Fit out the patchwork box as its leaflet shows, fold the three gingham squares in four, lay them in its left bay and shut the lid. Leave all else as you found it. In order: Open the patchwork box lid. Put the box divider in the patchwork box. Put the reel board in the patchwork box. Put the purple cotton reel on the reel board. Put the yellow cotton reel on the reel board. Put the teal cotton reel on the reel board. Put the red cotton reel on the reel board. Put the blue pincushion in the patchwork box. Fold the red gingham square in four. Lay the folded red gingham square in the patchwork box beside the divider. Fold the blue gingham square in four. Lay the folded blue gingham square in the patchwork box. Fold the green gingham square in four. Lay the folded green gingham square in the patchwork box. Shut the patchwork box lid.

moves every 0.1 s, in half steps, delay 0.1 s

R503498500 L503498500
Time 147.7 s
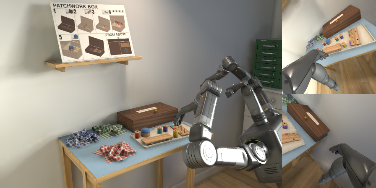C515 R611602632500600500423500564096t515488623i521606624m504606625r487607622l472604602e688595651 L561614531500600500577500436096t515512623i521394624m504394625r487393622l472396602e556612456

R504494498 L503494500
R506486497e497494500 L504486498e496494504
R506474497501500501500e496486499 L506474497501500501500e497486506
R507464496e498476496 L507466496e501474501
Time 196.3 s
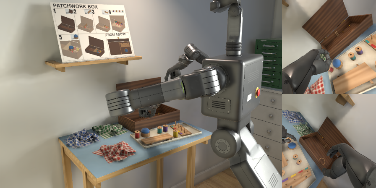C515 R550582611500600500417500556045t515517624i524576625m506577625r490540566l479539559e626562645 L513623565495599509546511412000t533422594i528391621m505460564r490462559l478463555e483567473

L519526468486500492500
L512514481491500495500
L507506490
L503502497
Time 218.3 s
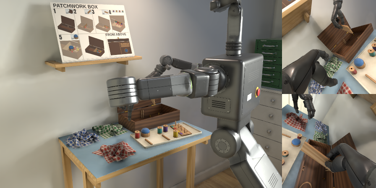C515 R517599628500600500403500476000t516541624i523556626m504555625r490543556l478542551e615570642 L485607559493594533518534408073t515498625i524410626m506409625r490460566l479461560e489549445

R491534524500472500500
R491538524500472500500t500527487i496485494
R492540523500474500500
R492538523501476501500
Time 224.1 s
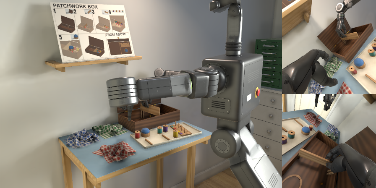C515 R513622638498600493418494443000t510539624i524552624m502555625r490543556l478542551e606579636 L485607559493594533518534408073t515498625i524410626m506409625r490460566l479461560e489549445

R501508501
R503508500
R504512498t507528487i497488495m499484491
R504514498
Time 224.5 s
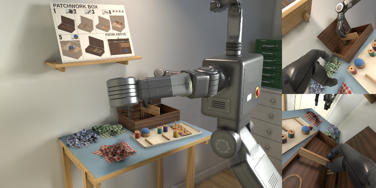C515 R513623638497600494418494443000t511540624i524554625m507556625r490543556l478542551e606579635 L485607559493594533518534408073t515498625i524410626m506409625r490460566l479461560e489549445

R504518498500498500500
R503520500
R504522501t508528487
hold
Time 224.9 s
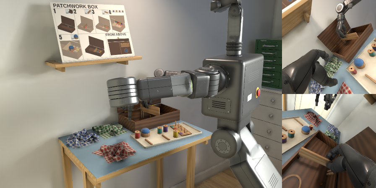C515 R513623638496600494419493442000t511540624i524553625m506556625r490543556l478542551e605580635 L485607559493594534518534408073t515498625i524410626m506409625r490460566l479461560e489549445

hold
R504516501t508523490i498490496m499487493
R504510501t508520492i498492496m499489494
R504504501t508517493i498493497m500490495
R506498500t508516495i498494498m501492496
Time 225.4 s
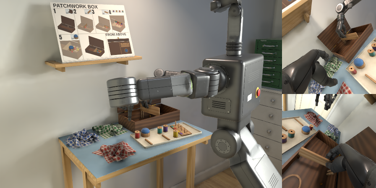C515 R513623638497600494419494442000t512540624i524554625m505556625r490543556l478542551e605580635 L485607559493594534518534408073t515498625i524410626m506409625r490460566l479461560e489549445

R504492498t508515495i498494498
R504490498t507514495
R503490500t507514495
Rt506513496
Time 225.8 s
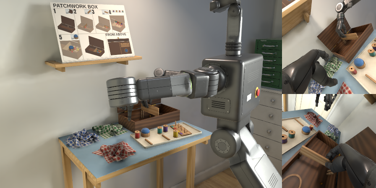C515 R513622638497600494419494442001t514539624i524555625m506556625r490543556l478542551e606579635 L485607559493594533518534408073t515498625i524410626m506409625r490460566l479461560e489549445

R501496499m499493497
Rt505513496
Ri499493498m500494498
hold
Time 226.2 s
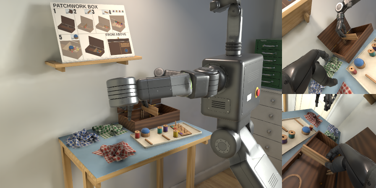C515 R513622638497600494419494442001t515538625i524555625m506555625r490543556l478542551e606579636 L485607559493594533518534408073t515498625i524410626m506409625r490460566l479461560e489549445

Rm500495497
hold
hold
R501498501500498497500
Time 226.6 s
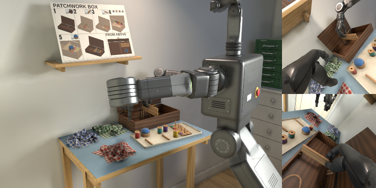C515 R513622638497600494419494442002t515539625i525555626m506555625r490543556l478542551e606579636 L485607559493594533518534408073t515498625i524410626m506409625r490460566l479461560e489549445

hold
R500496500500496497500
R500498500500496494500
hold
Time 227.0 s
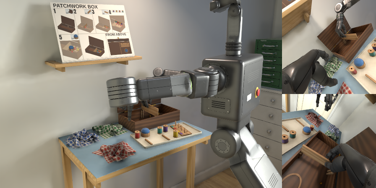C515 R513622638500600493420496440002t515539625i525555626m506555624r490543556l478542551e604578635 L485607559493594533518534408073t515498625i524410626m506409625r490460566l479461560e489549445

R501502499
R503504500
R503506500
R503506500
